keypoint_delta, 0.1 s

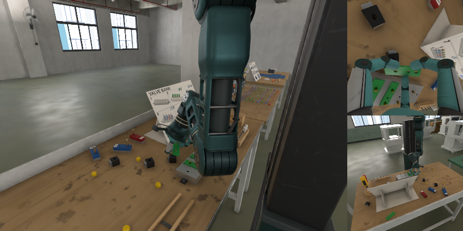R 4 417 667, -14 86 49, 51 -36 78, 33, tips 0 -23 135, 18 10 135, -27 15 138. Base. Camera 493, 0 38 93, 100 -1 0

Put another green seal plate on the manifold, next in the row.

R518491508505501494512526456t500501499i496497497m510494495 B500500500
